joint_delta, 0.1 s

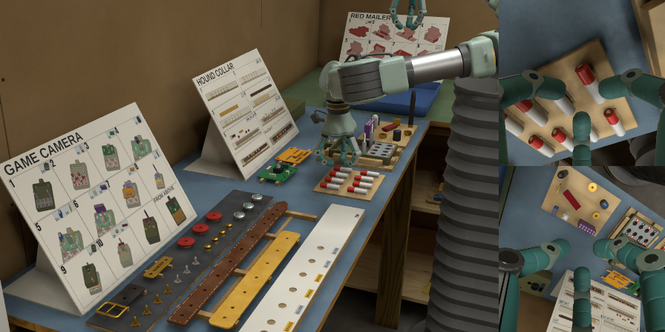R joints 109 50 -75 118 -119 140 110, 384 -237 353, 0 0 -100, 0 100 0, 26, tips 0 -21 147, 18 11 147, -18 11 147. L joints 79 32 -98 100 -126 95 -48, 466 140 31, -8 0 -100, 3 -100 0, 33, tips 0 25 133, 21 -12 132, -21 -12 132. Torso joints 422. Base. Camera 70 1642 663, 37 -85 -38, -92 -40 0

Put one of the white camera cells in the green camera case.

R500500500500500500500499t500500500i500500500m500500500 L485493492488493484485500t500500500i500500500m500500500 B500500500
